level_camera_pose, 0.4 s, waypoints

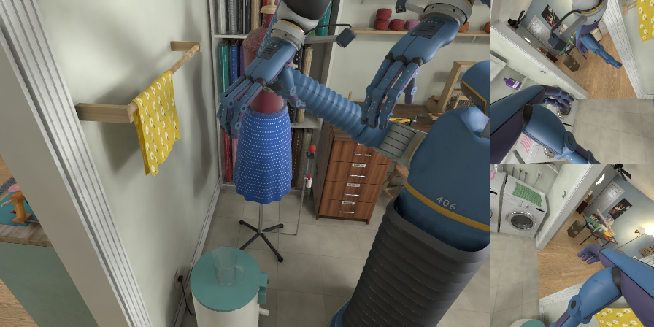R 52 265 521, 4 100 -3, -78 1 -63, 116, tips 15 -49 122, 23 135 125, 6 135 125, -11 136 120. L 270 219 495, 0 100 0, 78 0 62, 116, tips 15 27 139, 23 -111 142, 6 -111 142, -11 -111 137. Camera 1755, 0 57 82, 100 0 0
R513566380504600497422501437116t500500500i500500500m500500500r500500500 L567555374500600500578500562116t500500500i500500500m500500500r500500500

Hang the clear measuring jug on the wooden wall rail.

R529579366545587478430518430116t500499500r500499501
